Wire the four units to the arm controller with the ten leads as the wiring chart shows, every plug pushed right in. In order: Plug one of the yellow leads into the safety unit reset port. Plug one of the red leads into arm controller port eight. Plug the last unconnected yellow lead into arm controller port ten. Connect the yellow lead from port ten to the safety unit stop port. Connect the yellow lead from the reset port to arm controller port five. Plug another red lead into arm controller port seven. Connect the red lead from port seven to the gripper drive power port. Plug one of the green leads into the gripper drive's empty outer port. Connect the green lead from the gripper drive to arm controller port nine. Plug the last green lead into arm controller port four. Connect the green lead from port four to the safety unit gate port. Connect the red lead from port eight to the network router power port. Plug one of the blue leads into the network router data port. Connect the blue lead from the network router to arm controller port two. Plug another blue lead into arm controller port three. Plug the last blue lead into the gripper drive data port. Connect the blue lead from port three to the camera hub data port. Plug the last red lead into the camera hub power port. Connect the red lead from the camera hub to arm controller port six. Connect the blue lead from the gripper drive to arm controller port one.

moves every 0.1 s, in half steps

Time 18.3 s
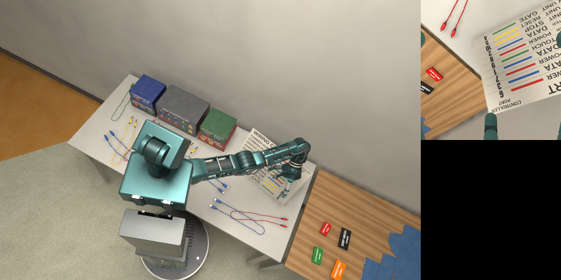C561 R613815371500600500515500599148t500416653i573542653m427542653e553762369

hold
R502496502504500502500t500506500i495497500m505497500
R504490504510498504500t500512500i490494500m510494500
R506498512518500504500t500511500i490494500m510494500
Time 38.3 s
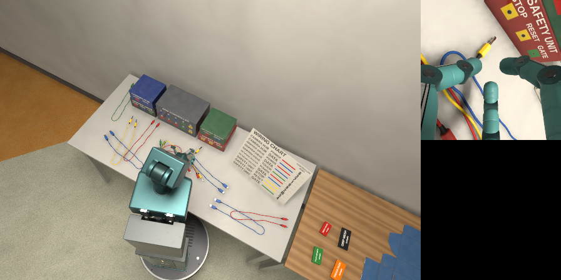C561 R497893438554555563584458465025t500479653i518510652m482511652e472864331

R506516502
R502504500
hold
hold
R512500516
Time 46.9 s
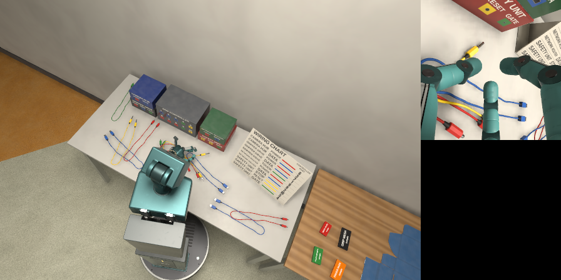C561 R500884437581550532556455430025t500479652i518510652m482510653e474866344

R518562506498498514500
R516540504500498510500
R510520502
hold
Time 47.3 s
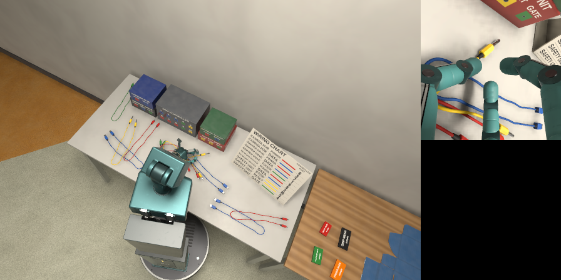C561 R503894438576556533559459431025t500479652i518510652m482510653e474866342

R500500500
hold
R502500502
R516500510498504500500
R532502517498510500500
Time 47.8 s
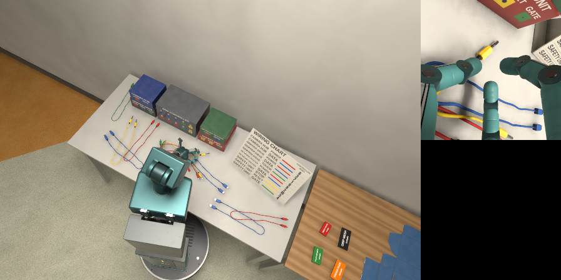C561 R505895439577556531558458430025t500479652i518510652m482510653e474866343

R545502523500514500500
R551504525500516500500
R542510521500512500500
R526518513500508500500
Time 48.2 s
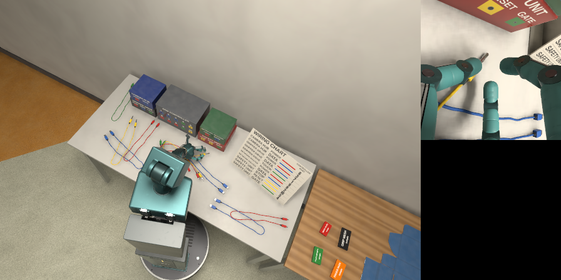C561 R514896444580556523551458425025t500479652i518510652m482510653e474865352

R510528506
R500532500500502500500
R496530498
R496524500
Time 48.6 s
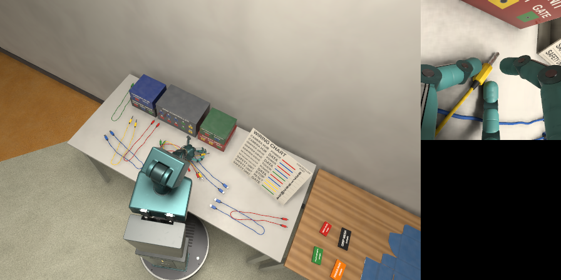C561 R515903444580556521550458424025t500479652i518510652m482510653e474865353

R498514500
R498506498
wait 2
Rt500501501i499499501m502499500
Rt500503501i497498501m504498500
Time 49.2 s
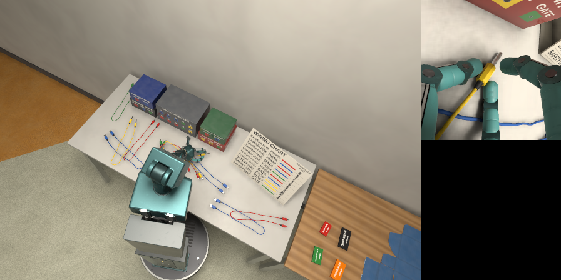C561 R515903444580556522550458424023t500481652i518510652m483510652e474865352

Rt500504500i496498500
R502506498t500504500i495497500m504498500
R502506498t500501500i497498499m503498499
Rt500504498i493496496m506496496
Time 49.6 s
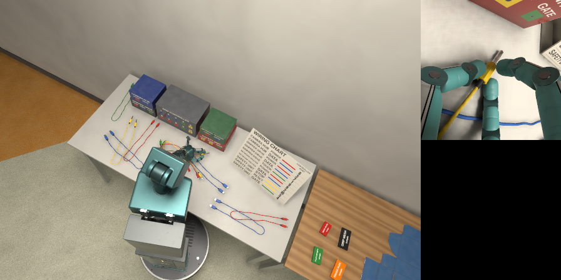C561 R515904444580556522550458424014t500485652i513508653m486508653e474865352

R502508498t500507496i490494494m510494494
Rt500508496m511494494
R500506498
hold
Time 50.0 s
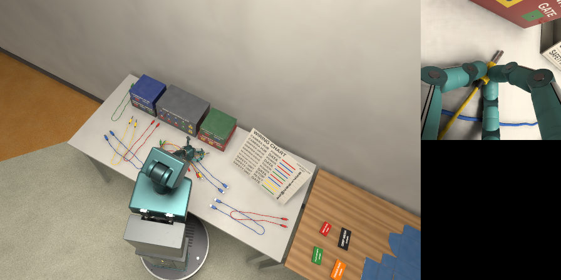C561 R515904444580555522550458424005t500486651i504502647m488507651e474865352

R500504498
R498492498
R498480496
R496472498500498500500t500506498i501501501m508495496
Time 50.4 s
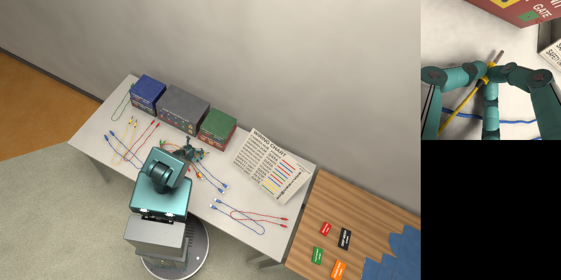C561 R514902444580556521550458424005t500486651i504502647m488507651e474865352

R496474498t500503499i504502502m505497498
R496476498500498500500t500502499i505503503m503498499
R496476498
hold
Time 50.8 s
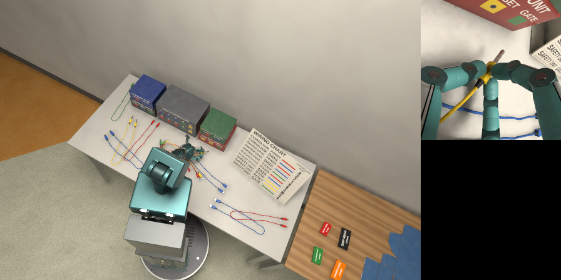C561 R513896444580556523551458425010t500485652i508505650m487508652e474865352

R500496500t500503499
hold
hold
R500496500502500496500m505497498
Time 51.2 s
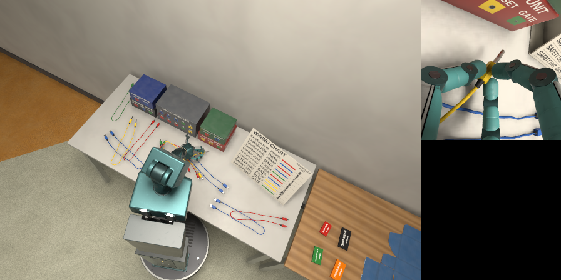C561 R514896444580556523551458425010t500485652i509505650m487508652e474865352

R500492500504500490500t500505498i499499499m506496497
R500490500504500486500
R500490500504500486500
R502488500504500486500
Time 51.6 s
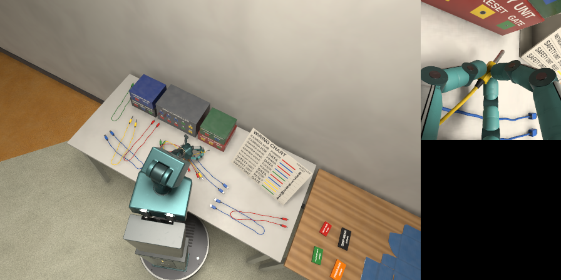C561 R514894444585547524547455424009t500485652i508505649m487507652e474865351

R502486500504500486500
R502486502504500486500
R502486502504500486500
R504484502504500484500
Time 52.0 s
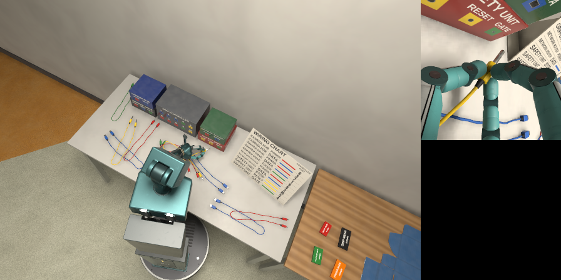C561 R514891444589538525542453422009t500485652i508505649m487507652e474866350

R504480500504500484500
R504480500504500486500
R504480502504500486500
R504478502504500486500
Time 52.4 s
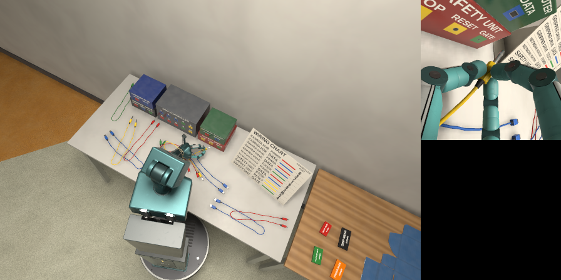C561 R515886444593527526537451421009t500485652i508505649m487507652e474866349

R504476502504500486500
R506474502504500486500
R506474502504502484500
R506472502504502484500
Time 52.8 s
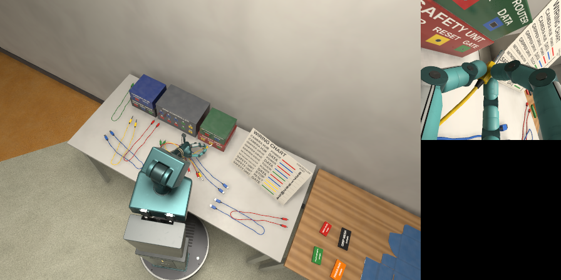C561 R517880445595515526530449419009t500485652i508505649m487507652e474866350

R504470502504500486500
R504466502504500486500
R504466500504500486500
R504468500504502486500
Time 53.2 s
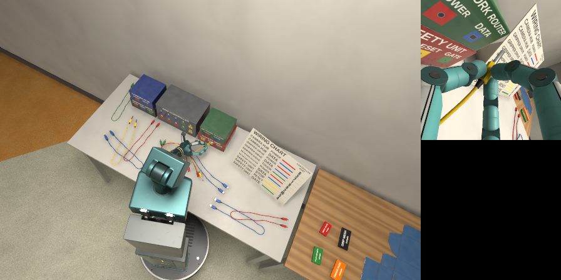C561 R518872445596504526525448418009t500485652i508505649m487507652e473866350

R502474500504502488500
R500484502
R500494500
hold
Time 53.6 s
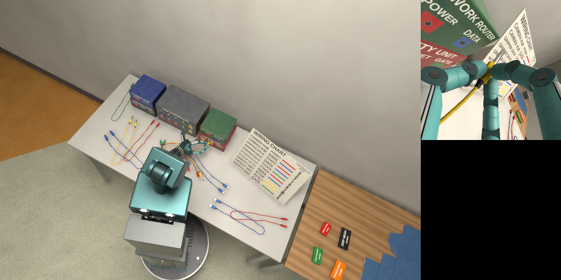C561 R518869445597500526522449417009t500485652i508505649m487507652e473865350

hold
R502480502502500494500
R502460502502500486500
R502444500504500482500
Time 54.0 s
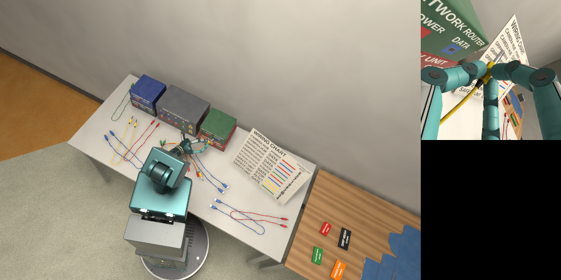C561 R518863445596493526519448417009t500485652i508504649m487507652e473865350

R500438500506500482500
R498434500506502482500
R496434498504502482500
R494434498504502482500
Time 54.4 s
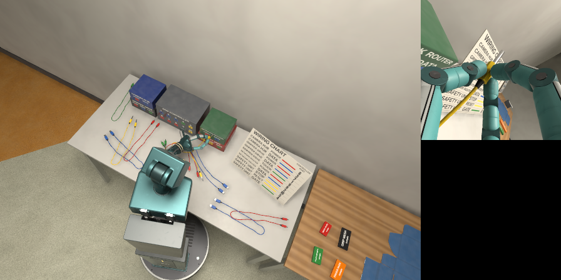C561 R517849445595479524511449415009t500485652i508504649m487507652e473865351

R492434498504502484500
R492434496504502484500
R490434496504500486500m506496497
R488434498504500486500t500506497i498499499m507495496
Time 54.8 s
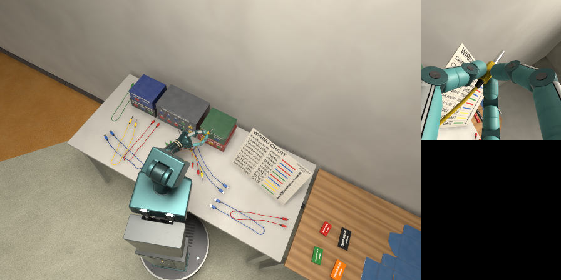C561 R515834444592469523505451413009t500485652i508504649m487507652e473865353

R488432496504502488500t500507497i496498499m508494496
R488434496504502488500t500508497i495497498m510493495
R486434496504502488500t500509496i495497498m511493494
R486434496504502488500t500510495i496497497m512492493
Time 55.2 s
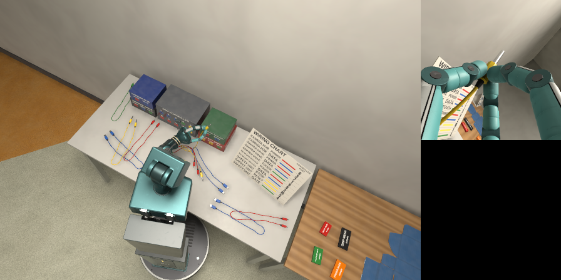C561 R512819443589460521499453412005t500486652i503502648m488507652e472865357

R486434496502500490500t500507497i501501500m508494495
R484436496502500490500m508494495
R484440496504502492500m508494495
R488450496502502494500t500504498i504502502m505496497
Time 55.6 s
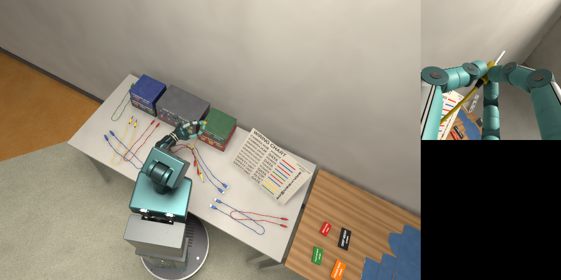C561 R509806442587454520496455411006t500486652i505503648m487507652e470864363

R490464496502500494500m505496498
R494482498m505496498
Rm505496498
Rm505496497
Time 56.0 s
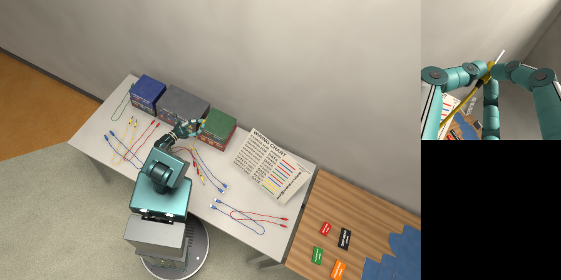C561 R508802442585452520495455411009t500486652i507504649m487508653e469863365

hold
hold
hold
R496484498500502498500
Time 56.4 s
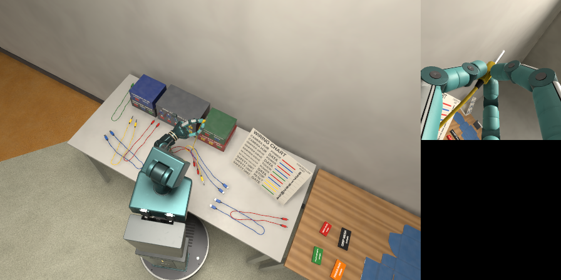C561 R508802442585452519495455411009t500486652i508504649m487508652e469863365

R492466496500502496500
R488456496500502496500
R486454498502500496500
R486450496502500494500i499500500m506495497
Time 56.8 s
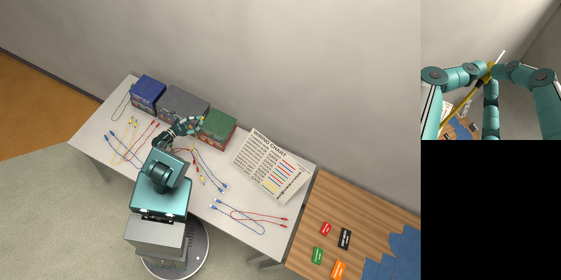C561 R505792441584449518493456411009t500486652i508504649m487508652e467862370

R486450496502500494500t500506497i498499499m508494496
R486450496502502494500t500507497i497498498m509494495
R486450496t500508496i496498497m510493494
R486450496502500496500t500509496i496497498m511492494
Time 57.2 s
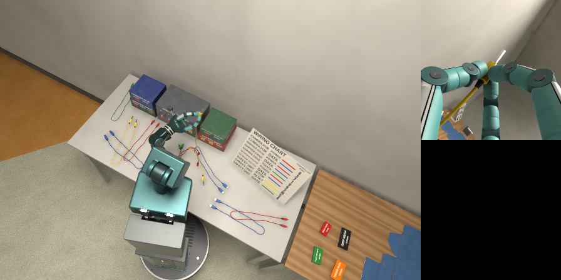C561 R502781440582446517490457410006t500486652i504503647m487507652e464859377

R488450496502500494500i496497498m513492493
R488450494m513492493
R486450494500502496500t500509495
R486452496
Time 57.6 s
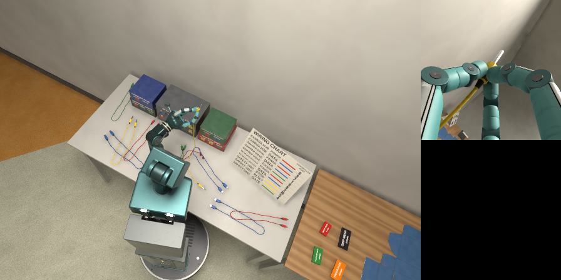C561 R499771439581443516488458410004t500486652i503502647m488507652e461855384

R488450496502500496500
R488450496502500496500
R490450494
R490450494500500498500
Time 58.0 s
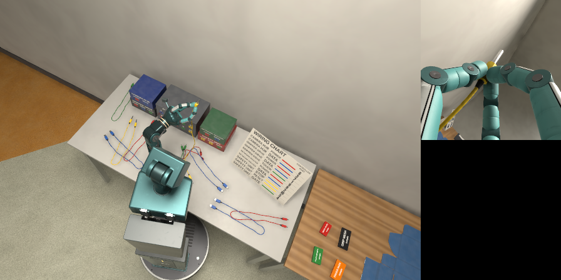C561 R496760438579441516487459410004t500486651i503502647m488507652e456850392

R490450496500500496500
R492458498
R496468498t500508497i499500500m510493494
R498482498t500506498i501501501m508494496
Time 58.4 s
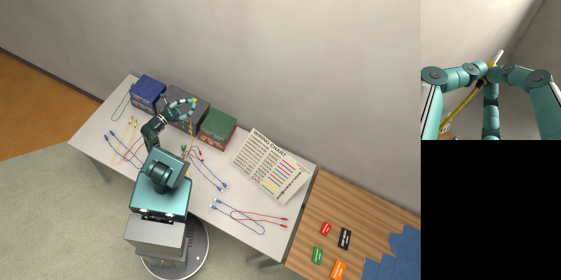C561 R495752438579440516487459410004t500486652i503502647m488507652e453843399

Rm508494495
Rm508494495
Rt500504498i504502502m504496497
Rm504496498
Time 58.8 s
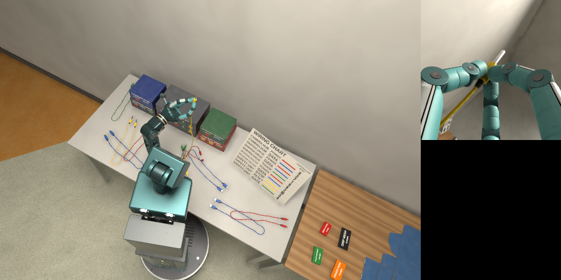C561 R495751438579440516487459410006t500486652i504503648m487507652e453843399

Ri504502502m504496498
R500496500m505496498
R498484498502502498500t500503498m505496497
R494468496m505496497
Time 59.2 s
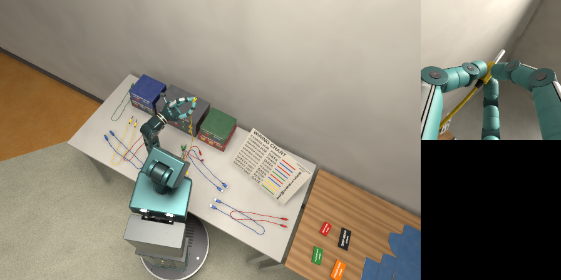C561 R495749437578439515486460410009t500486652i508505650m487508652e452842400

R494458496m504496497
R496456498m504496498
R496454498500502498500m503496498
R498454498t500504499m505496498
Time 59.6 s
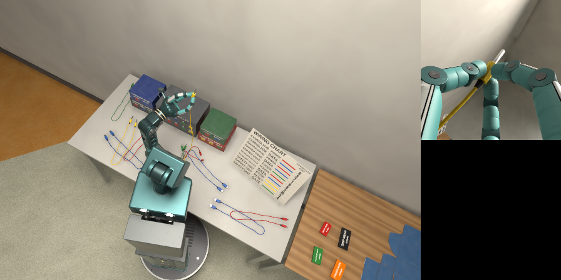C561 R493739437578439514484460410009t500485652i508505650m487508652e448834407

R500454498t500505498i499499499m506495497
R500454498t500506498i497499499m507494497
R500454500t500507497i497498498m508494495
R502456500t500504498i501500500m504496497
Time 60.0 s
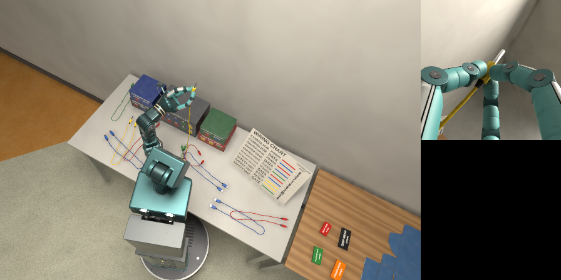C561 R493729437578439514484460410007t500486652i506503648m487507652e446825413

R502456500t500503499i503502501m503496498
R504454502m503496498
R504454502m504496498
R504456502500502500500m504496498
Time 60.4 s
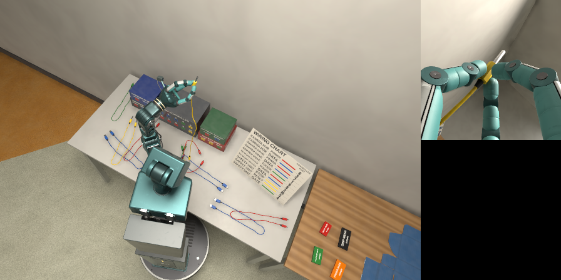C561 R494721437578439514484460410010t500485652i509505650m487508652e444815418

R504456502500502502500m504496498
R504454502m504496498
R502458502500500502500m504496498
R502466502m504496498
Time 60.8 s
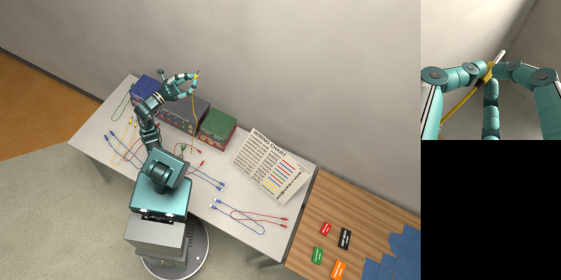C561 R495710438579440513484460410010t500485652i509505650m487508652e444804422

R500480500498500502500m504496498
Rm504496498
Rm504496498
Rm504496498
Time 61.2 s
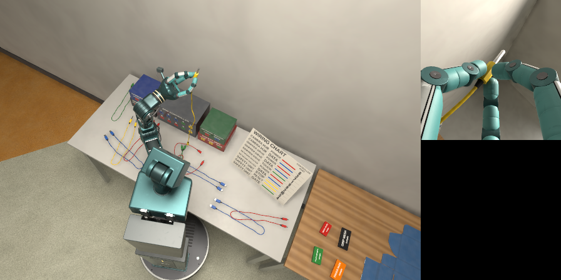C561 R495709438580441513484459410010t500485652i509505650m487508652e443801422

Rm504496498
Rm504496498
Rm504496498
Rm504496498
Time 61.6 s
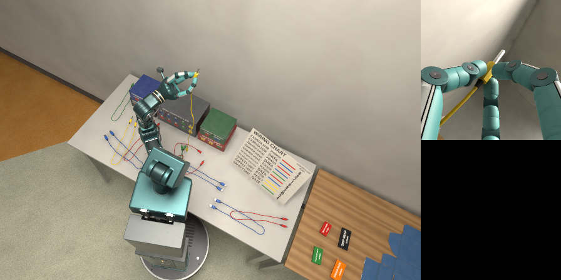C561 R495709438579441513484459410010t500485652i509505650m487508652e443801422

Rm504496498
Rm504496498
Rm504496498
Rm504496498
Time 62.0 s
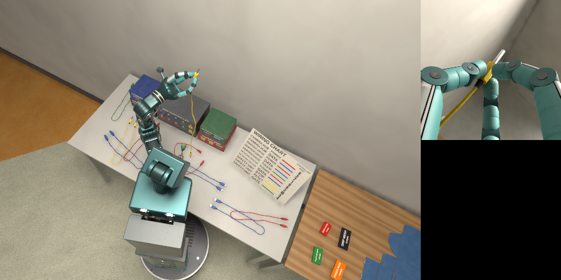C561 R495709438579441513484459410010t500485652i509505650m487508653e443801422

Rm504496498
Rm504496498
Rm504496498
Rm504496498
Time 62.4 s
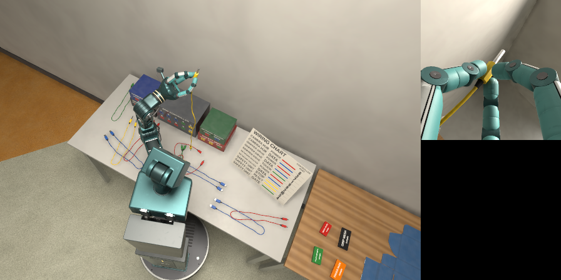C561 R495709438579441513484459410010t500485652i509505650m487508653e443801422

Rm504496498
Rm503496498
Rm503496498
Rm504496498
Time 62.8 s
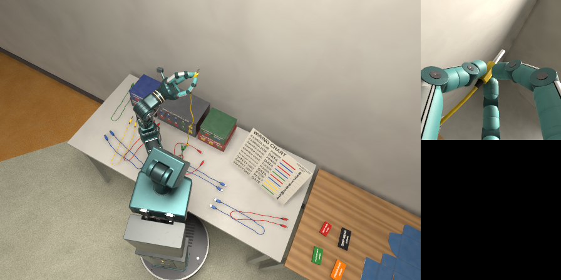C561 R495709438579441513484459410010t500485652i509505650m487508653e443801422

Rm504496498
Rm504496498
Rm504496498
Rm504496498
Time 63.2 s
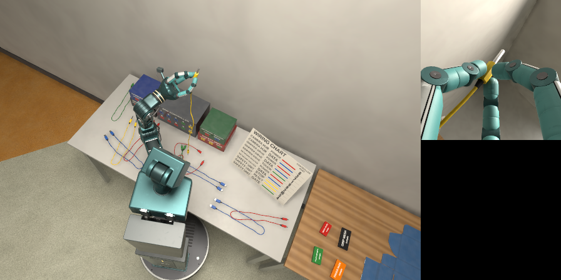C561 R495709438579441513484459410010t500485652i509505650m487508653e443801422

Rm504496498
Rm504496497
Rm504496497
Rm503496498
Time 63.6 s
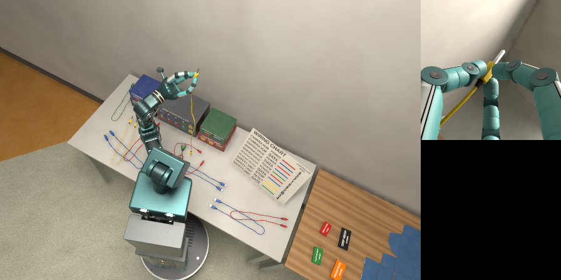C561 R495709438579441513484459410010t500485652i509505650m487507652e443801422

Rm503496498
Rm503496498
Rm503496498
Rm503496498
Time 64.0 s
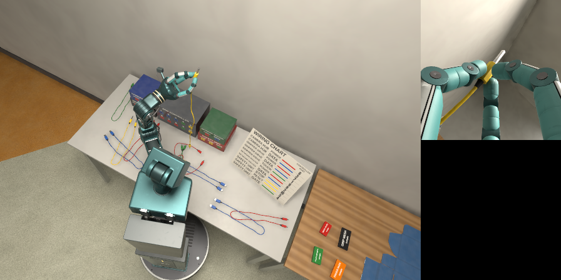C561 R495709438579441513484459410010t500485652i509505650m487508652e443801422

Rm503496498
Rm503496498
Rm503496498
Rm503496498
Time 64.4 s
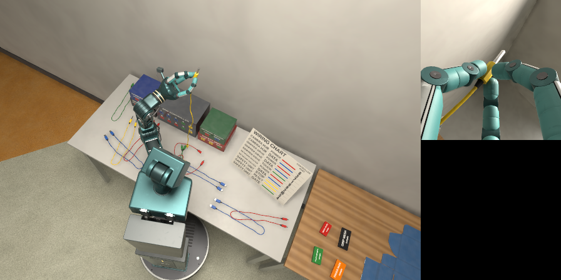C561 R495709438579441513484459410010t500485652i509505650m487508652e443801422

Rm503496498
Rm503496498
Rm503496498
Rm503496498
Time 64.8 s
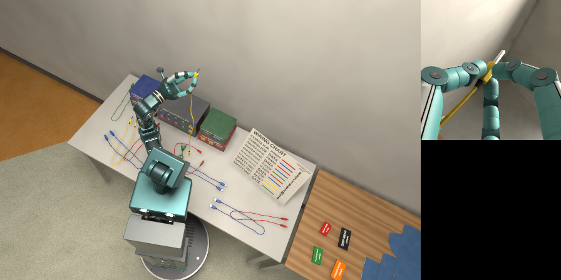C561 R495709438579441513484459410010t500485652i509505650m487508652e443801422

Rm503496498
Rm503496498
Rm503496498
Rm503496498
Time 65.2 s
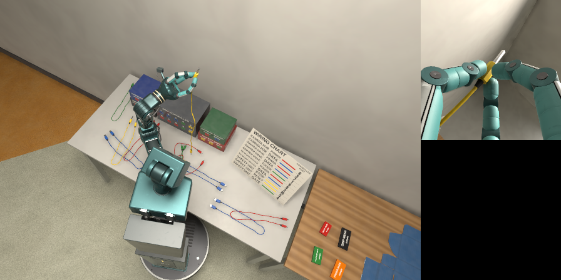C561 R495709438579441513484459410010t500485652i509505650m487508652e443801422

Rm503496498
Rm503496498
Rm503496498
Rm503496498
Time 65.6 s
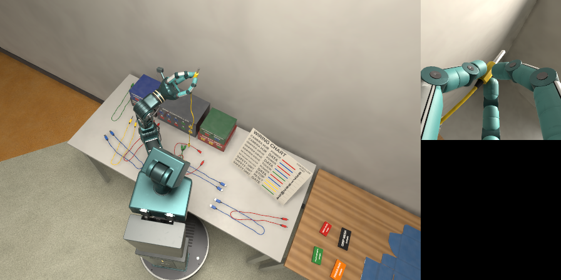C561 R495709438579441513484459410010t500485652i509505650m487508652e443801422

Rm503496498
Rm503496498
Rm503496498
Rm503496498
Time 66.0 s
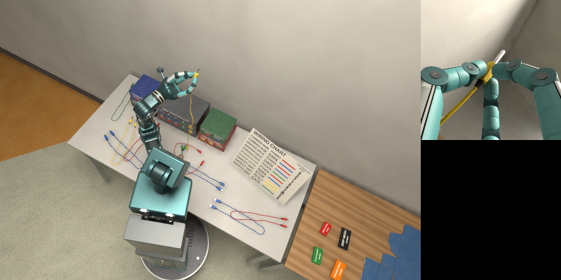C561 R495709438579441513484459410010t500485652i509505650m487508652e443801422

Rm503496498
Rm503496498
Rm503496498
Rm503496498
